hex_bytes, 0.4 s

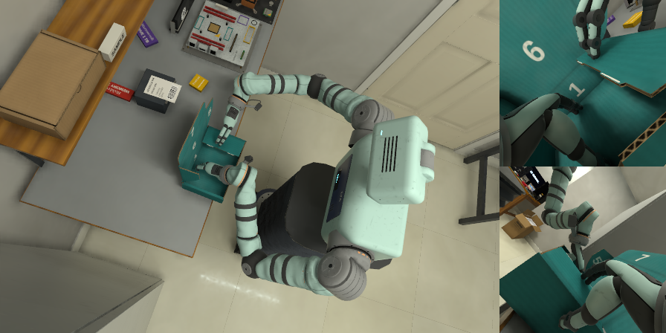R 101 1068 439, -31 85 -44, -29 -52 -80, 66, tips 13 1 105, 18 80 105, 4 78 105. L 72 1127 321, -2 100 7, 94 4 -33, 81, tips 13 10 102, 18 -89 104, 3 -90 106. Base. Camera 1961, 18 94 29, 98 -19 0

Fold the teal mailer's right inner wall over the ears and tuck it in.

8077ED82D8BA7FE7E43648008008007FB7DE8097F27FC80C8008008008008008001A1800800800800800800800800800800800800
